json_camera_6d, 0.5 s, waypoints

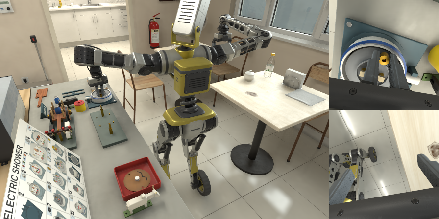R 400 -422 1491, 1 84 54, 94 -19 29, 110. L -405 -97 1319, 1 84 54, -85 29 -44, 17. Base. Camera 697, -1 -84 -54
{"right": {"position": [0.400, -0.422, 1.491], "rotation": [-0.345, -0.507, 0.790, 0.938, -0.192, 0.287], "gripper": 0.110}, "left": {"position": [-0.405, -0.097, 1.319], "rotation": [0.529, 0.454, -0.717, -0.848, 0.293, -0.441], "gripper": 0.017}, "base": [0.000, 0.000, 0.000]}

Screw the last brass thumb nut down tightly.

{"right": {"position": [0.400, -0.422, 1.491], "rotation": [-0.345, -0.507, 0.790, 0.938, -0.192, 0.287], "gripper": 0.110}, "left": {"position": [-0.406, -0.097, 1.319], "rotation": [0.994, 0.053, -0.091, -0.105, 0.538, -0.837], "gripper": 0.032}, "base": [0.000, 0.000, 0.000]}
